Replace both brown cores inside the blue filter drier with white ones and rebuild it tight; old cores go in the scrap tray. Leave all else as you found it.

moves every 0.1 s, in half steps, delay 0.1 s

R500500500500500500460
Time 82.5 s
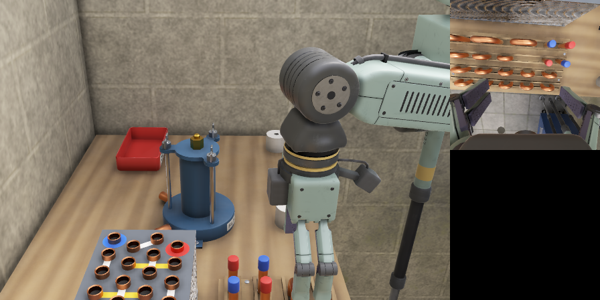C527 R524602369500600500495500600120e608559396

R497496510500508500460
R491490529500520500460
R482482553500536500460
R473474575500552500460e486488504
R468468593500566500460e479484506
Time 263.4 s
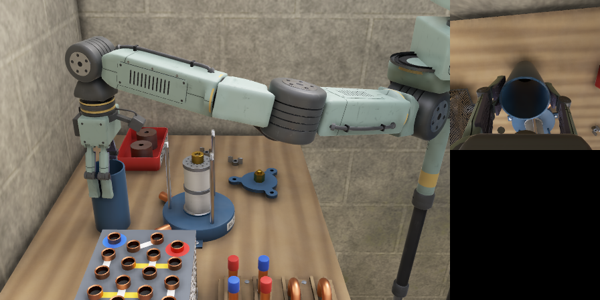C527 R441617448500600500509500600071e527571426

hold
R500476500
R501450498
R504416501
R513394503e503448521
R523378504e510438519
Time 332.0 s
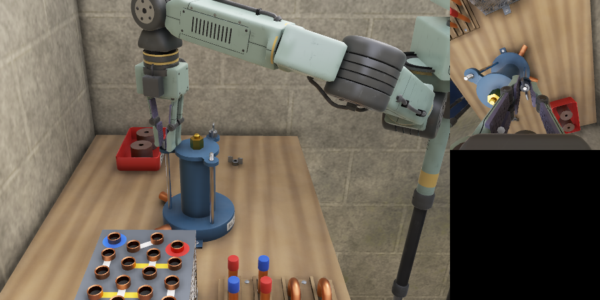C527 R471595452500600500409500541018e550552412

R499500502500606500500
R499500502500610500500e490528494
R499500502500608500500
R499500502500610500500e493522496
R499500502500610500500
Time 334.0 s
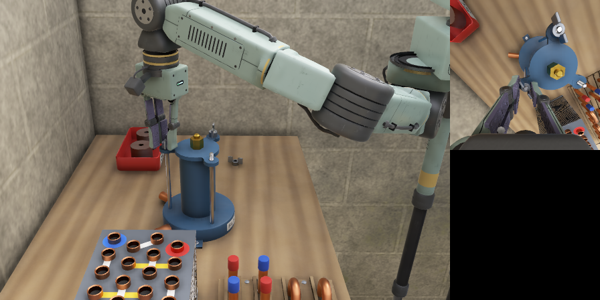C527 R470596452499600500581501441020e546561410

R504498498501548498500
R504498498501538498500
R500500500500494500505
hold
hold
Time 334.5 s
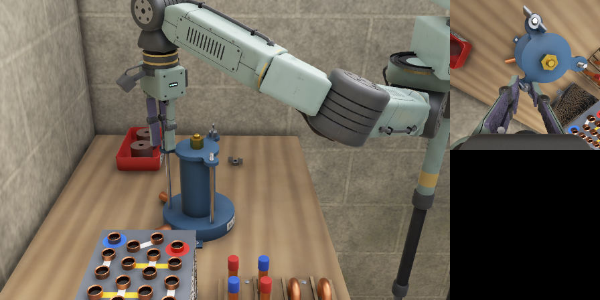C527 R471596452500600500561500421021e545563410

R498498499500500500507
hold
R498498499500500500514
hold
hold
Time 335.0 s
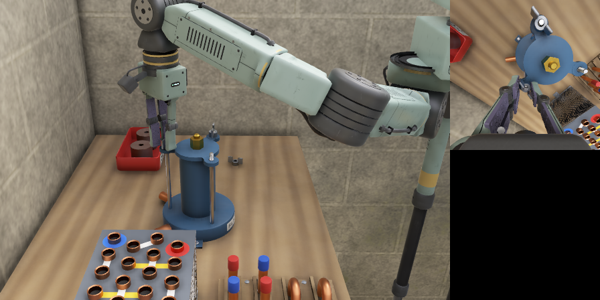C527 R471596452500600500566500425023e545563410

hold
hold
hold
R502476501e503482505
R502452501e504470511
R503432505500502500500e501464517
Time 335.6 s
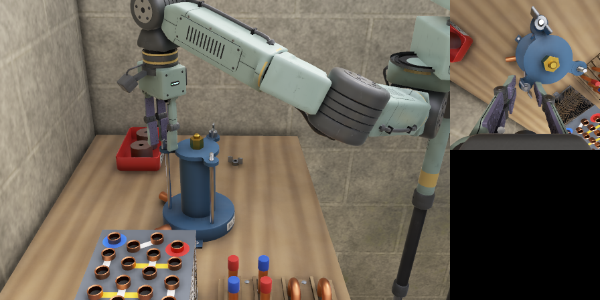C527 R471594452500600500565500424034e545562410

R508432512500506500500
R517450533500516500500
R530476554500528500500
R545500580500540500500e495498506
R555512599500550500500e491502508
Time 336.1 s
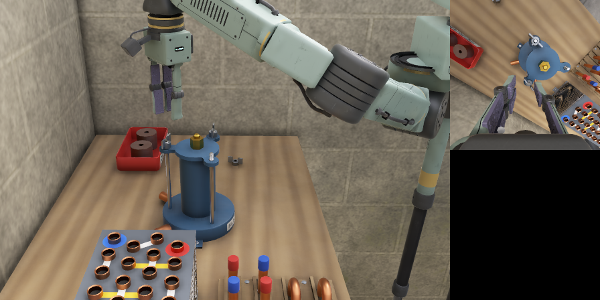C527 R474581458500600500557500418034e545555414

R560524609500554500500e480512512
R558536607500554500500e473520514
R555558602501552498500e476518513
R551574591501546498500e484506513
R548590585501544498500e481514513
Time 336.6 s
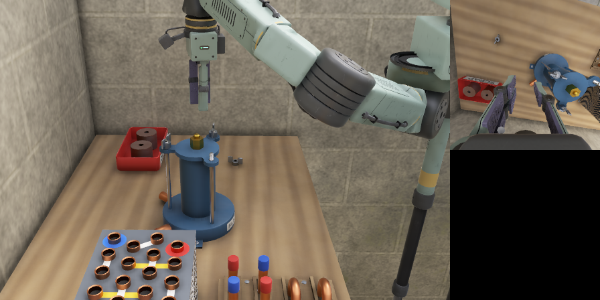C527 R488588484499600499515499401034e540558417

R543598579501540498500e471532515
R540602573501538498500e463546519
R539600572501536498500e459550523
R535592567500534500500e461544527
R532582558502530501500e468538525
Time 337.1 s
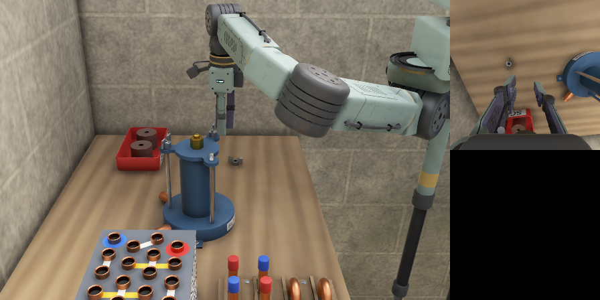C527 R500613504500600499479499402034e533565422

R526564546502524501500
R518542531501516498500
R510522516
R503508505
hold
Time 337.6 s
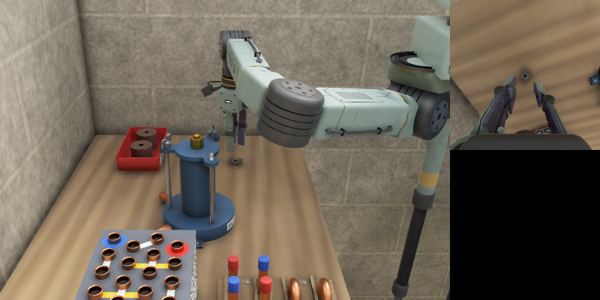C527 R505627515500600499462499408034e526572427

hold
R504514495500494500500
R506530492502488501500
R505542494502490501500
R503542497500494500500e500514497
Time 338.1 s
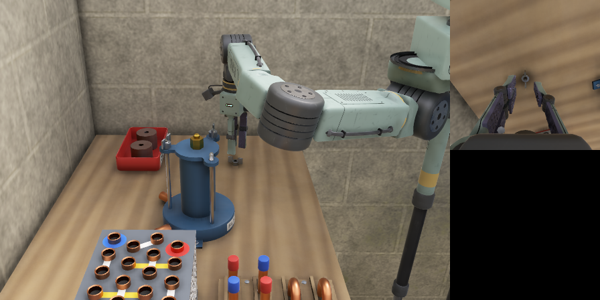C527 R506630514500600500465500406034e527574426

R500536500e498510499
R500526500
R500516500
hold
hold
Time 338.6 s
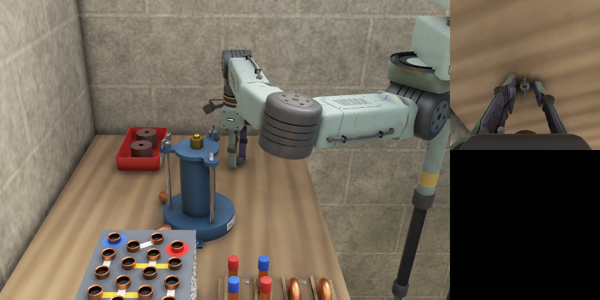C527 R506638514500600500468500405034e526577426

R500498500500500500466
hold
hold
hold
hold
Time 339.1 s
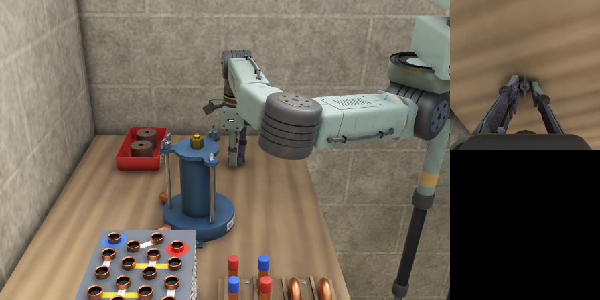C527 R506638514500600500468500405018e526577426

hold
hold
hold
hold
hold
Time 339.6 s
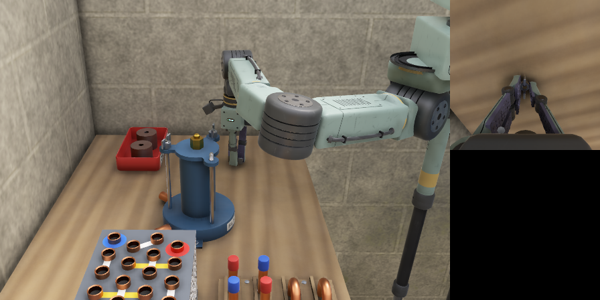C527 R506638514500600500468500405015e526577426

R501476498500498500500
R500452494500490500500
R497430482500466500500e518458489
R494422466500436500500e529448478
R492420454500410500500e542440470
R490426447500396500500e550438466
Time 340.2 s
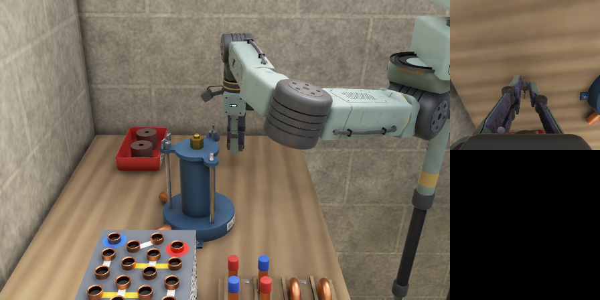C527 R506626510499600500491500400015e530570423

R488430443501388498500e554436470
R490430441501386498500e553446472
R490428441500384500500e545468472
R491430443498386499500e545466478
R490430441498386499500e538476480
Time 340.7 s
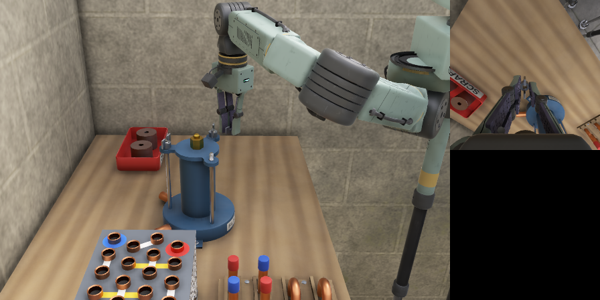C527 R503607496499600501577501436015e543557415

R490430441500386500500
R490436441500386500500e540474484
R490444441498386499500e539472488
R490456444500386500500e532486487
R490466441500384500500e534484487
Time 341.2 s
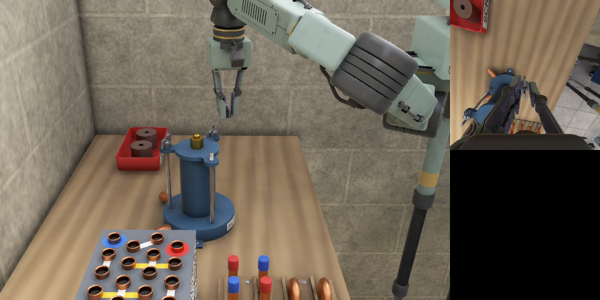C527 R501590481500600500595500531015e554549410

R490480441500386500500e531494485
R490488441500388500500e530494486
R490494441500384500500e529500485
R490494441500384500500e529496488
R490494444500388500500e523500488
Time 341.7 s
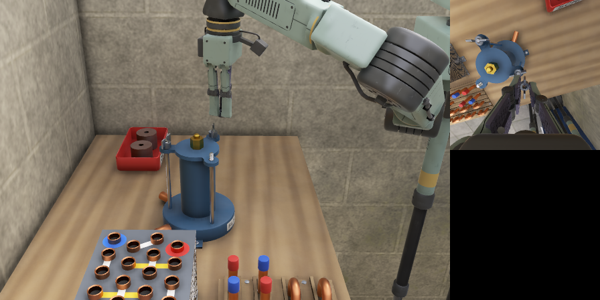C527 R498584465499600500523500597015e562548406

R490494444500388500500e522498490
R490496441500386500500e517508486
R490498441500386500500e518508489
R490500444500390500500e513514488
R492502448500396500500
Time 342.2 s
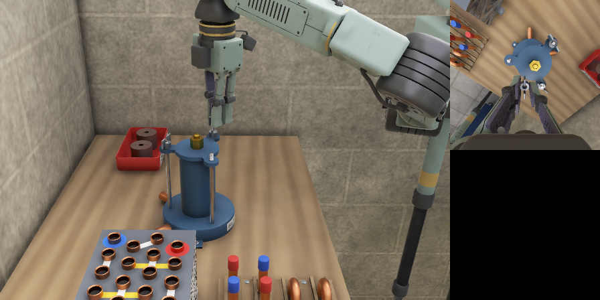C527 R496583451500600500430499572015e568549403

R494504461500420500500e514500493
R496506471500442500500e502514491
R497510482500462500500e496518492
R496514486500470500500
R498522487498474499500
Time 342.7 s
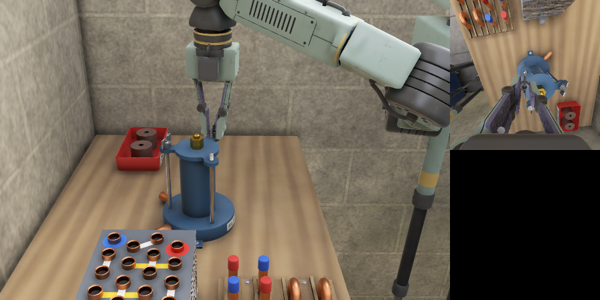C527 R494585441500600501401500514015e570551400

R498530487500476500500
R498522490500484500500
hold
R500500500
hold
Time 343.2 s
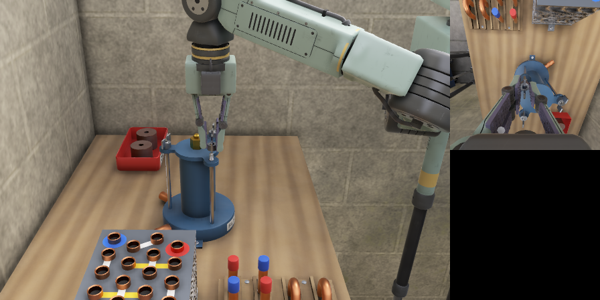C527 R493589439500600500400500497015e571553399

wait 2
R500502500
R500506500
R500510500
R500510500
R500510500
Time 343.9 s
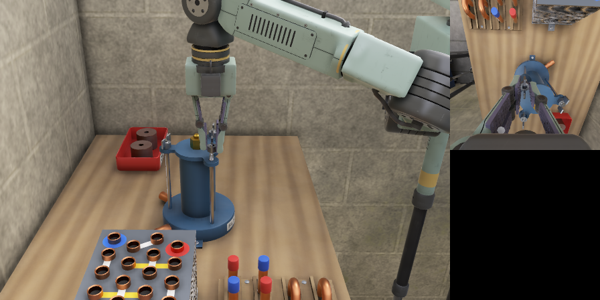C527 R493590439500600500400500498015e571553399

R500512500
R500512500
R500516500
R500500500
hold
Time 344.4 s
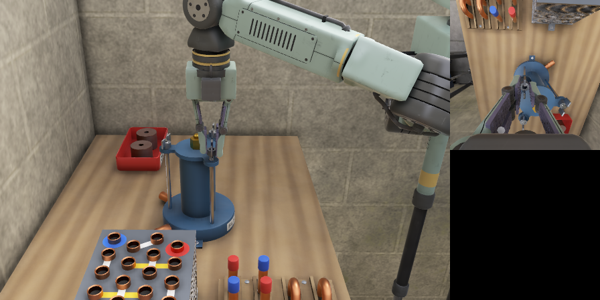C527 R493593439500600500400500498015e571554399

hold
hold
hold
hold
hold
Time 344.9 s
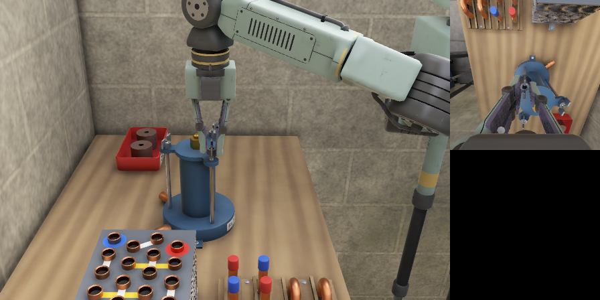C527 R493592439500600500400500498015e571554399

R500502500
R500506500
R500508500
hold
R500502500
R500502500
R500504500
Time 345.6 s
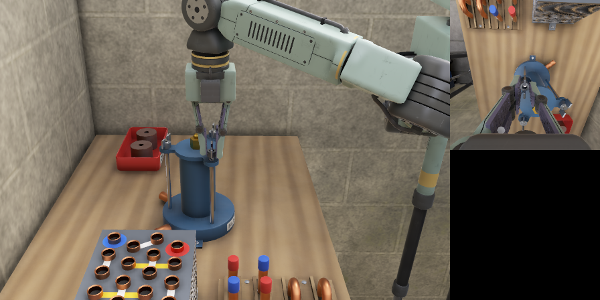C527 R493593439500600500400500498015e571555399

R500506500
R500508500
R502508501
hold
R502508501
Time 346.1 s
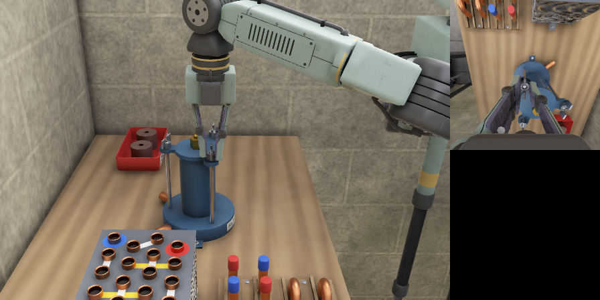C527 R493594439499600500400499498015e571555398

hold
R502506501
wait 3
R503506500
R501506498
R500506500
R499506502
hold
hold
R499508502
R499506504
hold
R502506504
hold
R503508505
R505506504
hold
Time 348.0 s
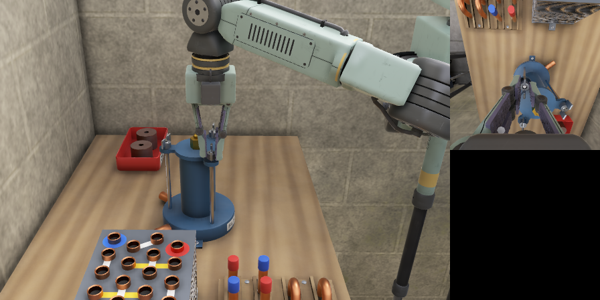C527 R493594439499600500400499498015e571555398

R506506502501500498500
R506506500
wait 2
R504506498
R504506495
R503506497
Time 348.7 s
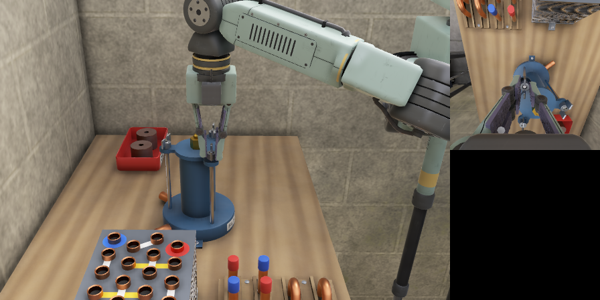C527 R493594439499600500400499497015e571555398

R501508496
R498508496
R498506496
hold
R495508496
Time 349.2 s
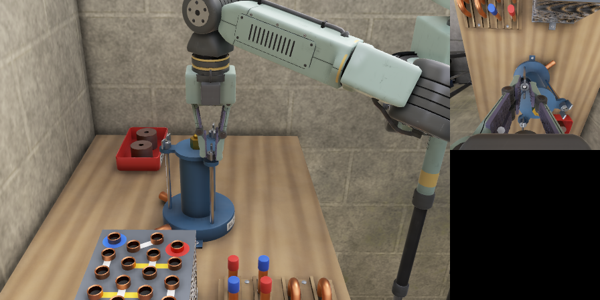C527 R493594439500600501400500498015e571556398

R494506498
R494506500
R494508500
R493508502
R493506505
hold
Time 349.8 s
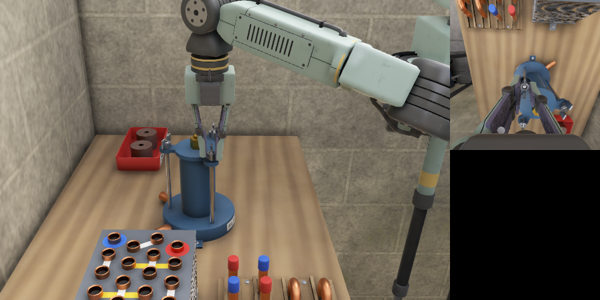C527 R493594439500600500400500497015e570556398

R495508506
R496508507
R499506507
R502506504
R503506503
